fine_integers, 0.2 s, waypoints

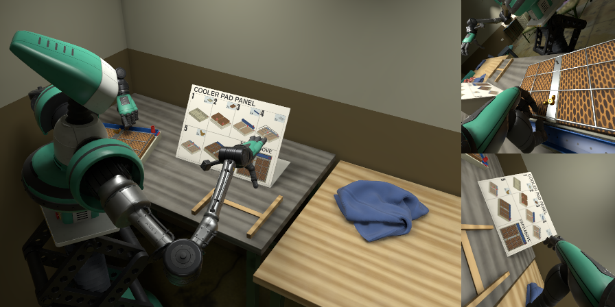R 512 -205 1031, 51 -1 -86, 50 82 28, 96, tips 15 -33 109, 21 127 110, 4 128 111, -12 128 107, -30 122 87. L 307 490 883, -1 1 -100, 12 99 0, 7, tips 18 -31 106, 18 -62 107, 6 -43 74, -10 -41 66, -21 -39 59. Base. Camera -180 -1250 1923, 41 72 -56, 87 -50 -1
51242,-20469,103130,8013,25003,1995,9600,1528,-3348,10914,2120,12671,10955,388,12769,11089,-1249,12806,10698,-2972,12225,8686,30728,49029,88294,-1881,-31297,-78,671,1776,-3119,10593,1793,-6229,10723,639,-4350,7421,-996,-4061,6589,-2099,-3871,5922,0,0,0

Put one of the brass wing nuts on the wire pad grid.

51274,-20580,103093,8022,25005,2000,9600,1512,-3403,10837,2113,12757,10879,385,12784,11083,-1240,12845,10690,-2980,12332,8606,30722,48910,89214,6416,-30656,-63,655,1779,-3109,10593,1801,-6193,10713,636,-4353,7433,-1002,-4075,6559,-2068,-3862,5917,16,-3,-2
